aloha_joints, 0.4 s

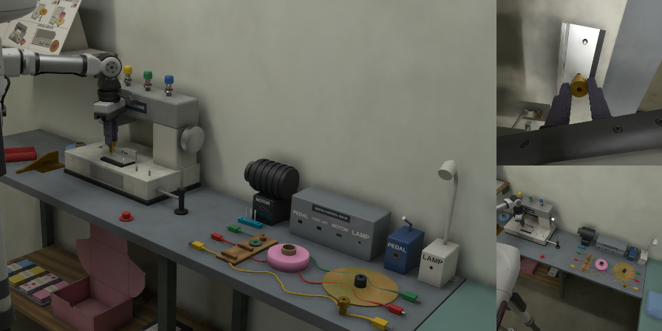R joints -51 97 95 89 82 85 45, 801 66 141, 1 -2 -100, -99 -15 -1, 23. Torso joints 607. Base. Camera -691 -1049 708, 86 38 -33, 42 -91 5
[-0.898, 1.692, 1.651, 1.551, 1.439, 1.476, 0.779, 0.21, 0.607, 0.000, 0.000, 0.000]

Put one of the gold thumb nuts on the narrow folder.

[-0.896, 1.671, 1.652, 1.550, 1.461, 1.477, 0.736, 0.00, 0.607, 0.000, 0.000, 0.000]
